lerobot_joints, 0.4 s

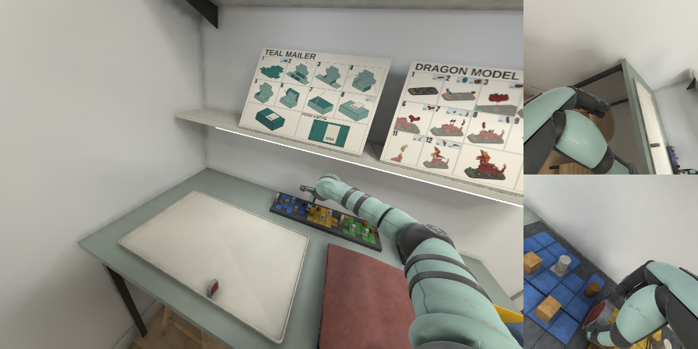R joints 41 80 -29 71 75 -68 83, 575 -608 45, 11 10 -99, 59 -81 -2, 20, tips 12 15 105, 12 59 106, 6 38 53. L joints -58 9 37 137 155 -80 46, 164 295 115, 35 -92 15, -85 -24 47, 81, tips 13 10 103, 18 -89 104, 3 -90 105. Torso joints 165. Base. Head -33 18. Camera 195 -51 524, 71 -51 -49, -52 -84 12
{"right_j1.pos": 41.2, "right_j2.pos": 79.9, "right_j3.pos": -29.4, "right_j4.pos": 71.4, "right_j5.pos": 74.9, "right_j6.pos": -68.1, "right_j7.pos": 83.0, "right_grip.pos": 25, "right_thumb_x.pos": 12.1, "right_thumb_y.pos": 15.4, "right_thumb_z.pos": 104.8, "right_index_x.pos": 12.2, "right_index_y.pos": 58.5, "right_index_z.pos": 105.7, "right_middle_x.pos": 5.8, "right_middle_y.pos": 37.6, "right_middle_z.pos": 53.2, "left_j1.pos": -57.8, "left_j2.pos": 8.8, "left_j3.pos": 37.1, "left_j4.pos": 137.3, "left_j5.pos": 154.5, "left_j6.pos": -80.0, "left_j7.pos": 45.9, "left_grip.pos": 100, "left_thumb_x.pos": 12.7, "left_thumb_y.pos": 10.3, "left_thumb_z.pos": 103.3, "left_index_x.pos": 17.8, "left_index_y.pos": -89.0, "left_index_z.pos": 104.3, "left_middle_x.pos": 3.4, "left_middle_y.pos": -89.5, "left_middle_z.pos": 105.3, "t1.pos": 164.7, "forward.pos": 0.0, "left.pos": 0.0, "turn_left.pos": 0.0, "pan.pos": -32.5, "tilt.pos": 18.2}

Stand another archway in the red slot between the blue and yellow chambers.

{"right_j1.pos": 41.6, "right_j2.pos": 80.5, "right_j3.pos": -29.1, "right_j4.pos": 71.7, "right_j5.pos": 75.8, "right_j6.pos": -69.1, "right_j7.pos": 83.0, "right_grip.pos": 38, "right_thumb_x.pos": 12.1, "right_thumb_y.pos": 9.3, "right_thumb_z.pos": 104.7, "right_index_x.pos": 12.2, "right_index_y.pos": 68.5, "right_index_z.pos": 105.6, "right_middle_x.pos": 5.8, "right_middle_y.pos": 36.6, "right_middle_z.pos": 58.8, "left_j1.pos": -57.8, "left_j2.pos": 8.8, "left_j3.pos": 37.1, "left_j4.pos": 137.2, "left_j5.pos": 154.6, "left_j6.pos": -80.0, "left_j7.pos": 45.8, "left_grip.pos": 100, "left_thumb_x.pos": 12.7, "left_thumb_y.pos": 10.3, "left_thumb_z.pos": 103.3, "left_index_x.pos": 17.8, "left_index_y.pos": -89.0, "left_index_z.pos": 104.3, "left_middle_x.pos": 3.4, "left_middle_y.pos": -89.5, "left_middle_z.pos": 105.3, "t1.pos": 164.7, "forward.pos": -0.1, "left.pos": -0.1, "turn_left.pos": 0.0, "pan.pos": -32.5, "tilt.pos": 18.2}
